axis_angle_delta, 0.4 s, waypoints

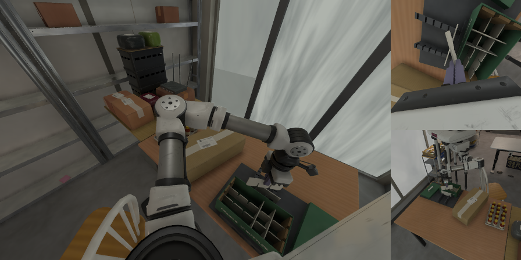R 385 -379 180, 0 0 -100, -87 50 0, 2. Base. Head -21 41. Camera 249 -30 668, 70 -26 -66, -35 -94 0

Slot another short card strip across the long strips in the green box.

position: -1.3 4.1 0.0; rotation: 0.00 0.00 1.00 26.7; gripper: 0.0
base: 0.0 0.0 0.0
head: 0.1 0.0
